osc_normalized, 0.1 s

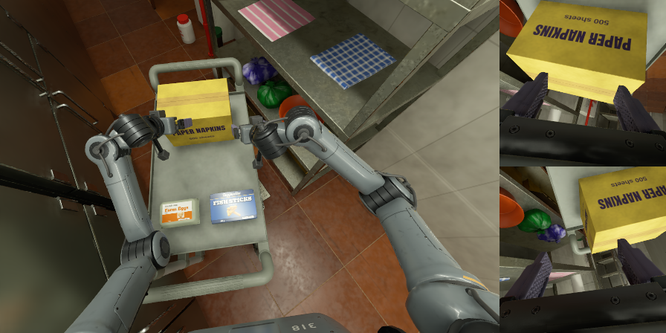R 577 -47 1157, 69 18 -71, -13 98 12, 94. L 641 208 1135, 62 -21 -76, 17 98 -13, 94. Base. Camera 216 -7 1711, 37 -4 -93, -12 -99 0

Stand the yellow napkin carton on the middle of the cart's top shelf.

[0.000, 0.000, 0.000, 0.000, 0.000, 0.000, -1.00, -0.025, 0.036, -0.035, -0.006, 0.023, 0.035, -1.00, 0.000, 0.000, 0.000]
